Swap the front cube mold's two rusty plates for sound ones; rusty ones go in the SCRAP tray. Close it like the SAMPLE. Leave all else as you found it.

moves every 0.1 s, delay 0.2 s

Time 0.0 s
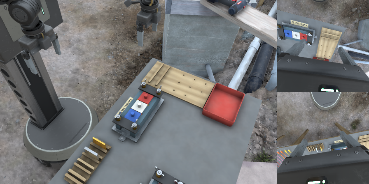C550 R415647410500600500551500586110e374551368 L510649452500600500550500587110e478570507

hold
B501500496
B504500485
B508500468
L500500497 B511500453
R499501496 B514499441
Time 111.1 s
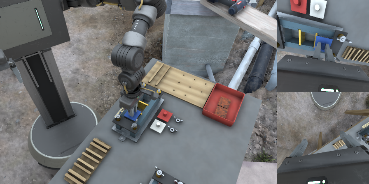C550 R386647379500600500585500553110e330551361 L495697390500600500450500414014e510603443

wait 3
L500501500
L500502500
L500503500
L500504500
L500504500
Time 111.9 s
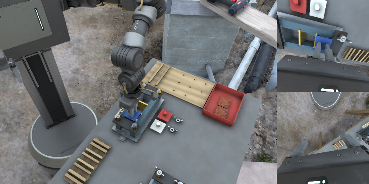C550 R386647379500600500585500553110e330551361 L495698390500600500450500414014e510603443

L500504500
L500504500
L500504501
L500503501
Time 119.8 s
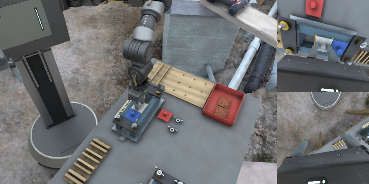C550 R386647379500600500585500553110e330551361 L502701402500600500450500414034e516605455

hold
L500494500
L502488500
L508481500
L517479500
L528489499
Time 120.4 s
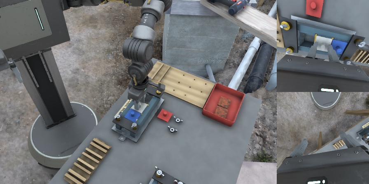C550 R386647379500600500585500553110e330551361 L502699402500600500450500414034e516603455

L537506498
L542521498
L542528498
L538529498
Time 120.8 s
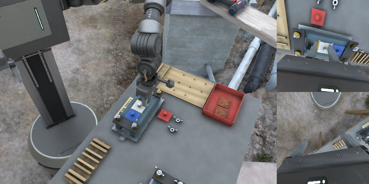C550 R386647379500600500585500553110e330551361 L510694401499600500450500414034e517602457

L532525498
L522519499
L513513499
L505507500e501509500
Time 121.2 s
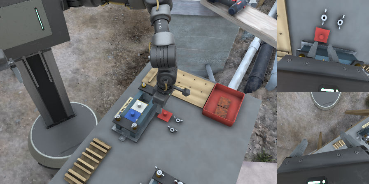C550 R386647379500600500585500553110e330551361 L527705400499600500450500413034e517609455

L502502500
L500500501500500499500
hold
hold
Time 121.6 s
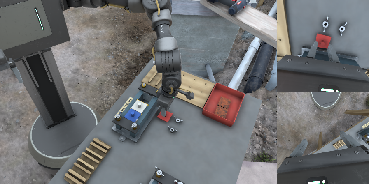C550 R386647379500600500585500553110e330551361 L530709400499600500450500414034e517613454

hold
L500506499
L500512499
L500516500
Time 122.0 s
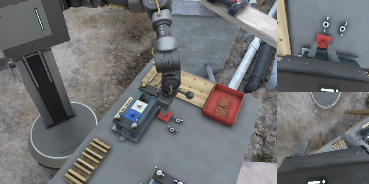C550 R386647379500600500585500553110e330551361 L530709400500600500450500414034e517613454

L500514500
L500509500
L500503500
hold
